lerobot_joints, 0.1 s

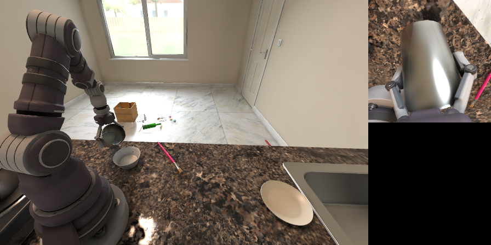R joints -36 32 28 114 19 37 127, 136 200 80, 0 -2 -100, 98 22 0, 69. Camera 60 -274 408, 57 62 -54, 74 -67 0
{"j1.pos": -36.4, "j2.pos": 32.1, "j3.pos": 28.5, "j4.pos": 113.6, "j5.pos": 19.3, "j6.pos": 36.9, "j7.pos": 126.8, "grip.pos": 75}

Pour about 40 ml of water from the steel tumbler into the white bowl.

{"j1.pos": -30.8, "j2.pos": 32.6, "j3.pos": 28.9, "j4.pos": 119.5, "j5.pos": 12.8, "j6.pos": 27.3, "j7.pos": 126.5, "grip.pos": 64}
